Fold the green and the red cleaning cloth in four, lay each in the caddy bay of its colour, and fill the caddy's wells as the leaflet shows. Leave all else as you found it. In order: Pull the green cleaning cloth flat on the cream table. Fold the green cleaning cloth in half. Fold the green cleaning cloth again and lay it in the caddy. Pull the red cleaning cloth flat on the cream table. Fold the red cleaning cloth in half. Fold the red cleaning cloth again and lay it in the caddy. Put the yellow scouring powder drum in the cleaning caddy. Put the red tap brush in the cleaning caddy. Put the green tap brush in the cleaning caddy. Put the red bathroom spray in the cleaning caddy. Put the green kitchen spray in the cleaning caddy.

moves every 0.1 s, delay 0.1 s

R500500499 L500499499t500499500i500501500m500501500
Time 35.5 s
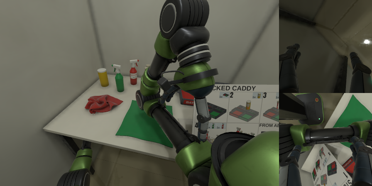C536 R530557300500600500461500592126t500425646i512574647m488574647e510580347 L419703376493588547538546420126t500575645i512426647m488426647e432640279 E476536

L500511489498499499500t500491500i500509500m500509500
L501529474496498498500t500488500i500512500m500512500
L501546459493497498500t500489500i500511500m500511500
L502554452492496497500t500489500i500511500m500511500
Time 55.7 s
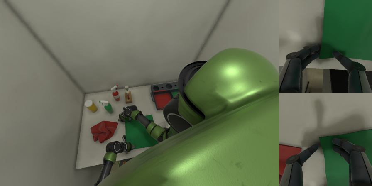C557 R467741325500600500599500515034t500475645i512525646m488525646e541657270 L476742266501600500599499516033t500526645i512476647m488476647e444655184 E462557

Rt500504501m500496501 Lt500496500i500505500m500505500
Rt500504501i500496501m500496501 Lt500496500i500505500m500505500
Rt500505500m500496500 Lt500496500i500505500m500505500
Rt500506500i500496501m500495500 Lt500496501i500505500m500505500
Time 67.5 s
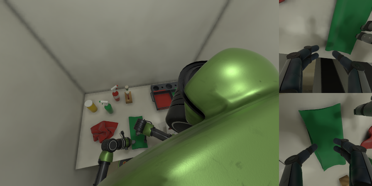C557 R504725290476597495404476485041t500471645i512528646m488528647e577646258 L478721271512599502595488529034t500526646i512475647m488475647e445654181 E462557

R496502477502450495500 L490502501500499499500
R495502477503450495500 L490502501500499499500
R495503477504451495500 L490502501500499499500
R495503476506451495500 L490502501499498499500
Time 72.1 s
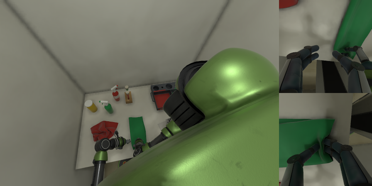C557 R499741270500600500515500401003t500481644i512500645m488500645e566650297 L469723272515599502593485532034t500526646i512475647m488475647e450654181 E462557

Ri500479487m500479487
R500495502t500526486
R499483507
R498470516
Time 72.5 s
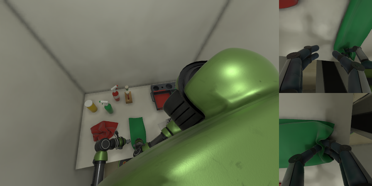C557 R499741270500600500515500401000t500483643i512498644m488499644e566650297 L469723272515599502593485532034t500526646i512475647m488475647e450654181 E462557

R496460527
R495457537
R493458546
R492464551
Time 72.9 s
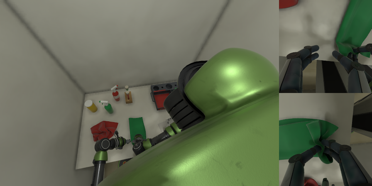C557 R498728279500600499515499401000t500483643i512498644m488499644e578646289 L469723272515599502593485532034t500526646i512475647m488475647e450654181 E462557

R491472556501500501500
R490486557
R491504557
R491519552
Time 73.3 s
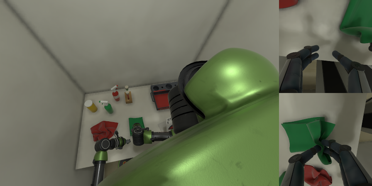C557 R495720297500600498515498401000t500483643i512498644m488499644e579646267 L469723272515599502593485532034t500526646i512475647m488475647e449654181 E462557

R493530546
R494528534
R497519520
hold
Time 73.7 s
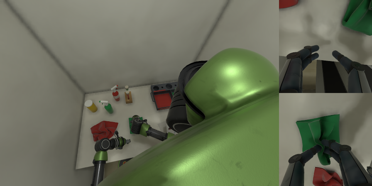C557 R493728312500600499515499401000t500483643i512498644m488499644e570649258 L470723272515599502593485532034t500526646i512475647m488475647e450654181 E462557

hold
hold
hold
R499506505
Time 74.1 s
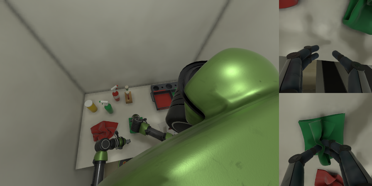C557 R493729313500600500515500401000t500483643i512498644m488499644e569649258 L469723272515599502593485532034t500526646i512475647m488475647e450654181 E462557

R498512510
R498517511
R499518508
R499514504
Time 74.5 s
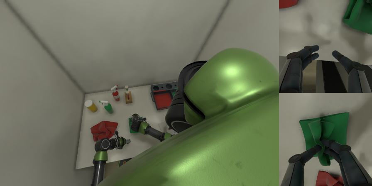C557 R492733316500600499515499401000t500483643i512498644m488499644e566651258 L470723272515599502593485532034t500526646i512475647m488475647e450654181 E462557

hold
hold
hold
hold
